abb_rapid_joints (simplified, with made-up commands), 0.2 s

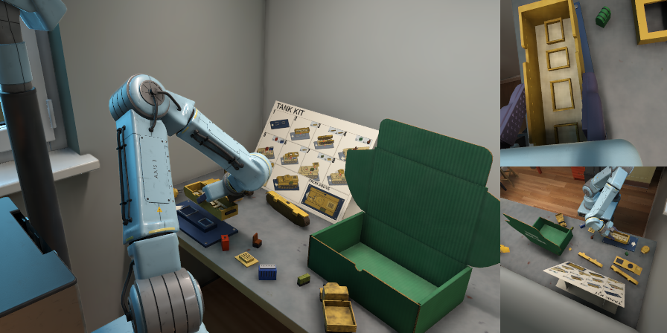R joints 108 -40 115 126 69 94 15, 429 310 98, 4 77 -64, 100 -5 0, 56. Torso joints 430. Camera -233 -529 663, 62 67 -41, 73 -68 1
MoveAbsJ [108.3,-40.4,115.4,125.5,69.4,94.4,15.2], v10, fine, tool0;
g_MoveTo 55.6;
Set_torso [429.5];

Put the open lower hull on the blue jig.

MoveAbsJ [102.2,-40.7,114.8,128.4,72.9,92.8,15.1], v300, fine, tool0;
g_MoveTo 51.8;
